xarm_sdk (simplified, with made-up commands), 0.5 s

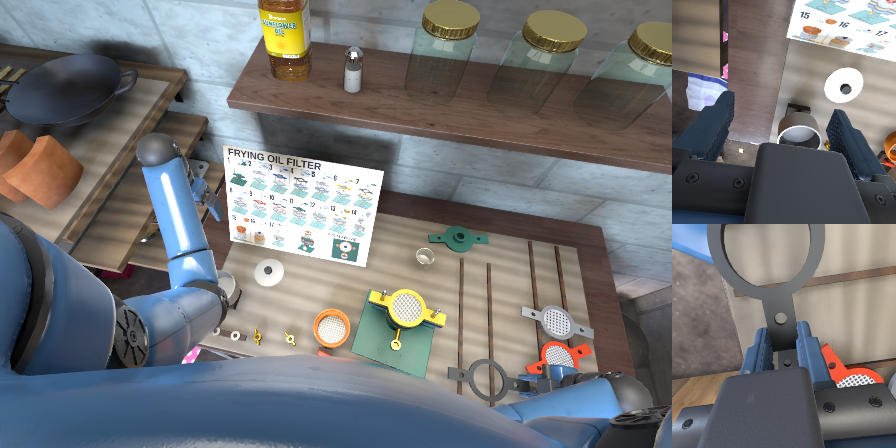R 222 -436 868, 6 26 -96, 100 3 7, 27. L 457 445 1030, 0 0 -100, 0 -100 0, 94. Base. Camera 95 13 1734, 48 10 -87, 19 -98 0
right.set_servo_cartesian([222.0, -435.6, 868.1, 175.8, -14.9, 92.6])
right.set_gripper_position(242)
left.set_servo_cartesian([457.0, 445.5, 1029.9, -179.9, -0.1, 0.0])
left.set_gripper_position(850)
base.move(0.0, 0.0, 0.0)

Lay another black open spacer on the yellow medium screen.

right.set_servo_cartesian([298.3, -422.6, 968.5, 167.6, -16.3, 87.7])
right.set_gripper_position(6)
left.set_servo_cartesian([457.4, 445.2, 1029.9, -179.9, -0.1, 0.0])
